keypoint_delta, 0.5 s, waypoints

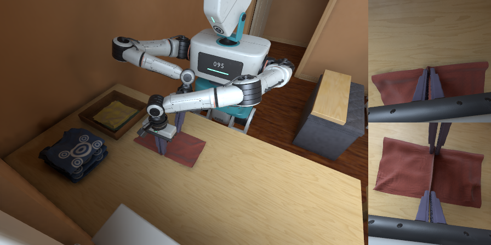R -32 673 623, -19 92 -35, -88 0 47, 4. L -96 676 497, 0 100 0, -89 -1 46, 7. Base. Camera 690, 0 71 70, 100 0 0

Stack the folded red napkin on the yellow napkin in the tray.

R480328477498503508488498508 L518330482438487492447500493 B500500500
